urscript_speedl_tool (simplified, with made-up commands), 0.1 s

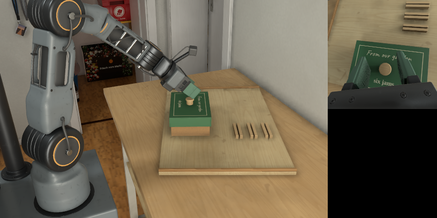R 68 477 1056, 70 69 19, 24 2 -97, 53. Camera 613, -2 46 89, 100 4 0

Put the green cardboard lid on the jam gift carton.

speedl(in_tool([0.135, 0.006, -0.162, 0.12, 0.26, 0.12]), a=5)
rq_move(15)
